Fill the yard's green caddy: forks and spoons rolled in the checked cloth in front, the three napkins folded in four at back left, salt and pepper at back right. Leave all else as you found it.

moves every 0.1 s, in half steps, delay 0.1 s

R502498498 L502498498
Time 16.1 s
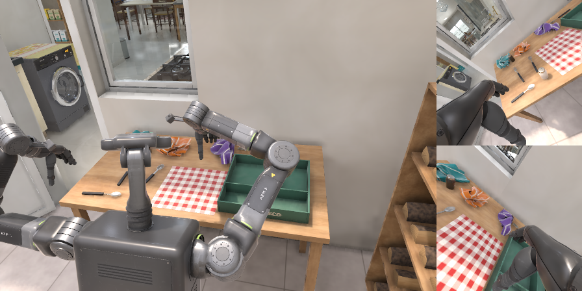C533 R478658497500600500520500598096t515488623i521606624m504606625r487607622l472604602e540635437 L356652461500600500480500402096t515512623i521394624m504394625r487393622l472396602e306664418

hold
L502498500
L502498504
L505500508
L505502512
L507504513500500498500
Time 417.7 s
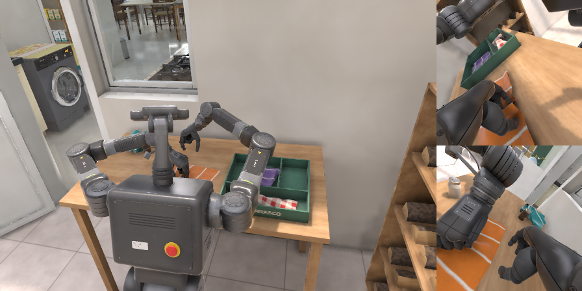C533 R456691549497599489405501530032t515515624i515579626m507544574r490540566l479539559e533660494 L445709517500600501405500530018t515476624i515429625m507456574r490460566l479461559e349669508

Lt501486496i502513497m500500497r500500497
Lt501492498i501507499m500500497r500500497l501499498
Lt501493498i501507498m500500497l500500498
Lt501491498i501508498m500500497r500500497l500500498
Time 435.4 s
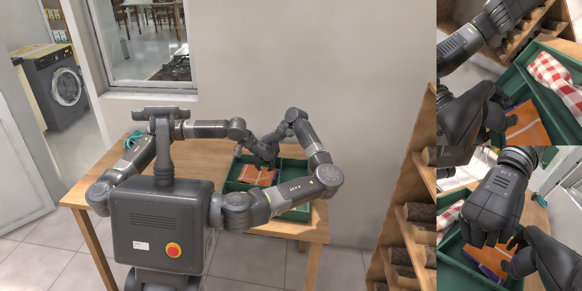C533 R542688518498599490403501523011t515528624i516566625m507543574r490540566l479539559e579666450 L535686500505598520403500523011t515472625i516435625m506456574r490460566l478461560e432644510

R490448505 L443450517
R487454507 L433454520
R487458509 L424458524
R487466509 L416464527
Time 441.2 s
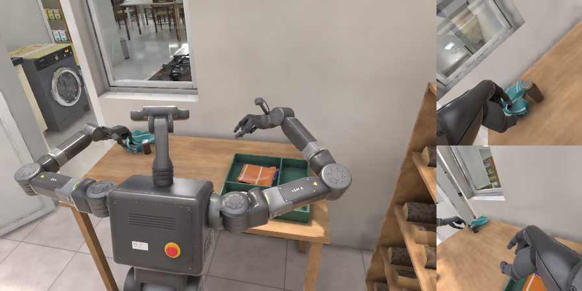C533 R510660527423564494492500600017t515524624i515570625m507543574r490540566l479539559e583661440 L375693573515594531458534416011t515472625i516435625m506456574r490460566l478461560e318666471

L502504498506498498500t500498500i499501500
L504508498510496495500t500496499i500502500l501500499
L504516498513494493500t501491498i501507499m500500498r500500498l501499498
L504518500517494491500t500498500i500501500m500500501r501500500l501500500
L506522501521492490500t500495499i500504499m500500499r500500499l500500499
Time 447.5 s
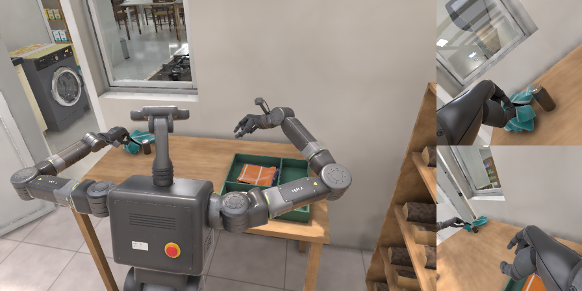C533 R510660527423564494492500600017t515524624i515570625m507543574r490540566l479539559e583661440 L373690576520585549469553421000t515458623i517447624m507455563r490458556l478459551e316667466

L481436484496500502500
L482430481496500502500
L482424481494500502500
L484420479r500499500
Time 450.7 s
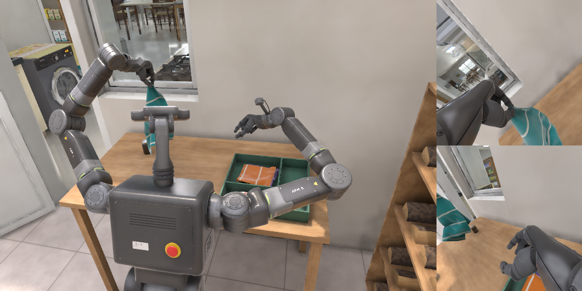C533 R511660527423564494492500600017t515524624i515570625m507543574r490540566l479539559e583660440 L428608545513596527459529413000t515458623i517447624m507455563r490457556l478458551e356623497

L555498491498502500500
L552498494498502500500
L548500494
L544500496498502500500
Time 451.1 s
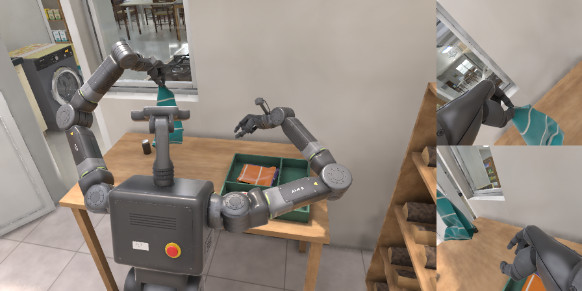C533 R511660527423564494492500600017t515524624i515570625m507543574r490540566l479539559e583660440 L439608544513596525458528414000t515458623i517447624m507455563r490457556l478458551e363619499

L540498495
L536498495
L532498495500502500500
L528498498
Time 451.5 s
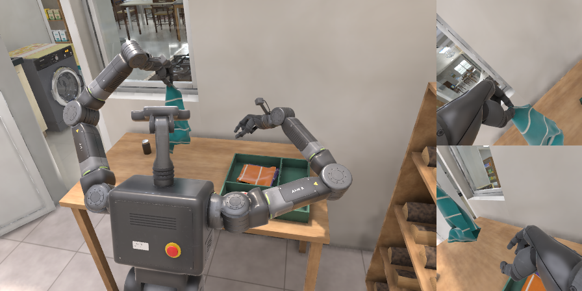C533 R511660527423564494492500600017t515524624i515570625m507543574r490540566l479539559e583660440 L445608544513596524458527414000t515458623i517447624m507455563r490457556l478458551e367618500

L522498498
L512498497500500500500
hold
hold
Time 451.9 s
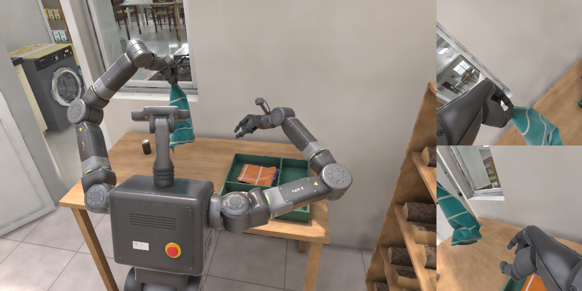C533 R511660527423564494492500600017t515524624i515570625m507543574r490540566l479539559e583660440 L450608544512596524457527414000t515458623i517447624m507455563r490457556l478458551e371617501

L498496498500500500500
hold
L498498498
hold
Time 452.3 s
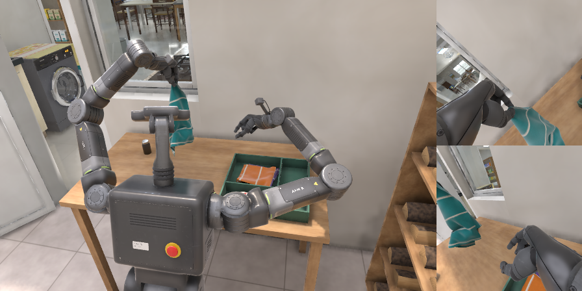C533 R511660527423564494492500600017t515524624i515570625m507543574r490540566l479539559e583660440 L450608544512596524457527414000t515458623i517447624m507455563r490457556l478458551e371617501

hold
hold
hold
hold
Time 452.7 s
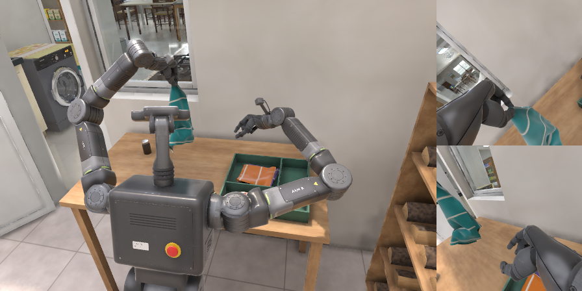C533 R511660527423564494492500600017t515524624i515570625m507543574r490540566l479539559e583660440 L450608544512596524457527414000t515458623i517447624m507455563r490457556l478458551e371617501

hold
hold
hold
hold
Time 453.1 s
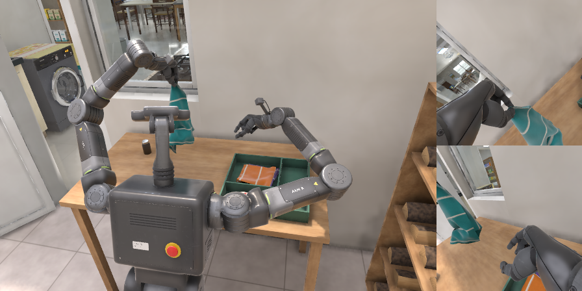C533 R511660527423564494492500600017t515524624i515570625m507543574r490540566l479539559e583660440 L450608544512596524457527414000t515458623i517447624m507455563r490457556l478458551e371617501

hold
hold
hold
hold
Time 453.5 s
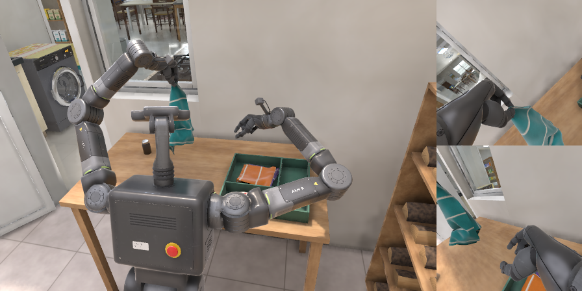C533 R511660527423564494492500600017t515524624i515570625m507543574r490540566l479539559e583660440 L450608544512596524457527414000t515458623i517447624m507455563r490457556l478458551e371617501

hold
hold
hold
hold
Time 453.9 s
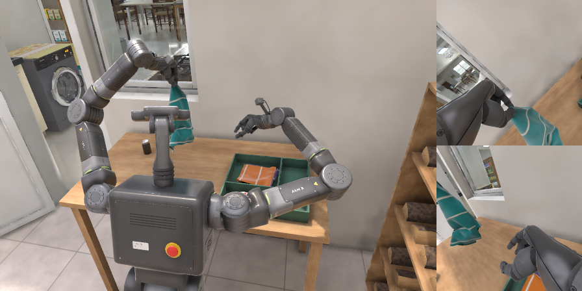C533 R511660527423564494492500600017t515524624i515570625m507543574r490540566l479539559e583660440 L450608544512596524457527414000t515458623i517447624m507455563r490457556l478458551e371617501

hold
hold
hold
hold
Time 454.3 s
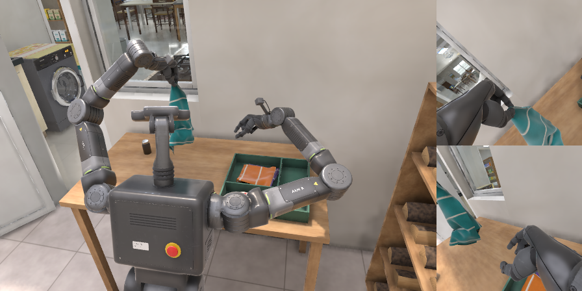C533 R511660527423564494492500600017t515524624i515570625m507543574r490540566l479539559e583660440 L450608544512596524457527414000t515458623i517447624m507455563r490457556l478458551e371617501

hold
hold
hold
hold
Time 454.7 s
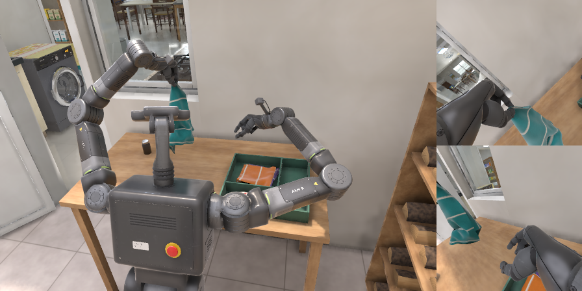C533 R511660527423564494492500600017t515524624i515570625m507543574r490540566l479539559e583660440 L450608544512596524457527414000t515458623i517447624m507455563r490457556l478458551e371617501

hold
hold
hold
hold
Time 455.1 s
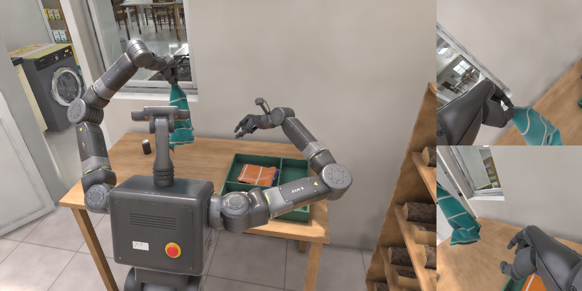C533 R511660527423564494492500600017t515524624i515570625m507543574r490540566l479539559e583660440 L450608544512596524457527414000t515458623i517447624m507455563r490457556l478458551e371617501

hold
hold
hold
R494498499 L498496498500504500500
R490502499 L496496498500510500500
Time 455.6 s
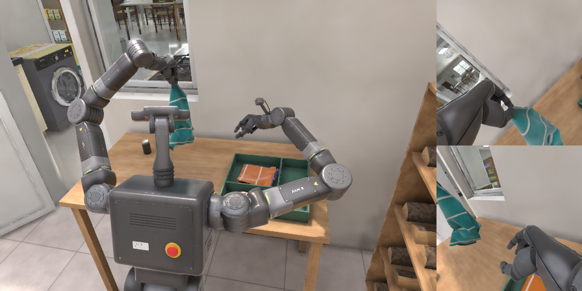C533 R511660527423564494492500600017t515524624i515570625m507543574r490540566l479539559e583660440 L450608544512596524457527414000t515458623i517447624m507455563r490457556l478458551e371617501

R484504501500500502500 L496496500500516500500
R482506504 L496496500500518500500
R480506504500500504500 L498496500500520500500
R480508504500500504500 L498496500500524500500e493512507
